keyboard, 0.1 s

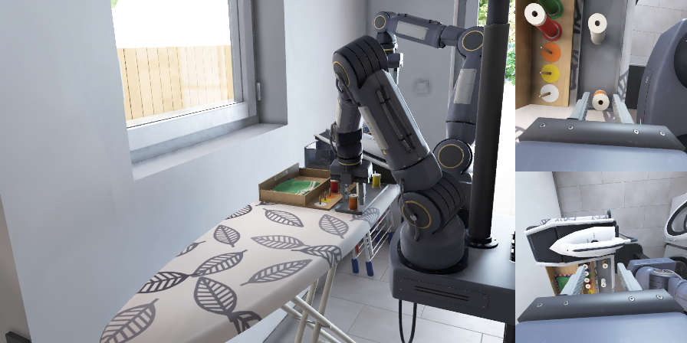R 434 153 1575, 0 100 0, 87 0 -49, 60. L 264 440 1255, 13 97 22, 87 0 -50, 41. Base. Camera 1399, -1 26 96, 100 5 0

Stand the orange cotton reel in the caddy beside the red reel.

L> f1 w1
